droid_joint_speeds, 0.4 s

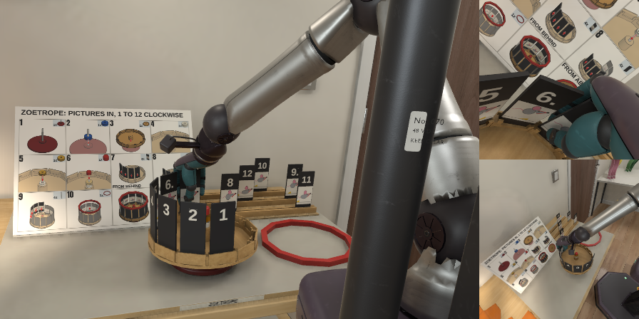R joints -18 38 30 99 -80 23 75, 510 362 107, 6 -1 -100, 86 50 5, 1, tips 15 39 124, 21 56 126, 4 54 126, -13 50 122, -28 52 109. Torso joints 667. Base. Camera -407 314 460, 96 -7 -26, -5 -100 8

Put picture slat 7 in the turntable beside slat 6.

[0.00, 0.00, 0.00, 0.00, 0.00, 0.00, 0.00, 0.80, 0.002, -0.023, 0.001, 0.000, 0.023, -0.003, 0.000, 0.029, 0.003, 0.002, 0.031, -0.001, 0.000, 0.026, 0.000, 0.000, 0.000, 0.000, 0.000]
